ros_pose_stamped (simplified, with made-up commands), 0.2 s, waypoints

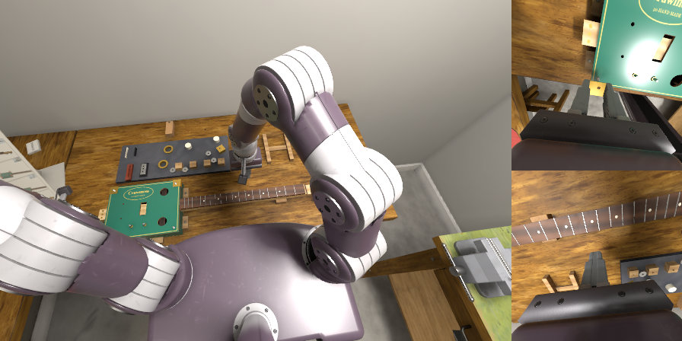R 361 -25 107, 0 0 -100, 0 100 0, 0. L 224 452 101, 0 -1 -100, 0 -100 1, 27. Base. Camera 6 -7 785, 47 -7 -88, -14 -99 0
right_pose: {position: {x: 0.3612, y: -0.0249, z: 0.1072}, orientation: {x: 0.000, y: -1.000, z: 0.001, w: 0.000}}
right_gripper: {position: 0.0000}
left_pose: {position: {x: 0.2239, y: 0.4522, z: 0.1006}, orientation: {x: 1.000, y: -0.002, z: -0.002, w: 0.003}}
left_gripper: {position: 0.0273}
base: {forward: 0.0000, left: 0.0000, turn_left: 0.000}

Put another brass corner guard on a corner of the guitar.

right_pose: {position: {x: 0.3614, y: -0.0255, z: 0.1072}, orientation: {x: 0.001, y: -1.000, z: -0.001, w: 0.003}}
left_pose: {position: {x: 0.2212, y: 0.4546, z: 0.0865}, orientation: {x: 1.000, y: -0.002, z: -0.002, w: 0.003}}
left_gripper: {position: 0.0000}
base: {forward: 0.0003, left: -0.0006, turn_left: 0.000}
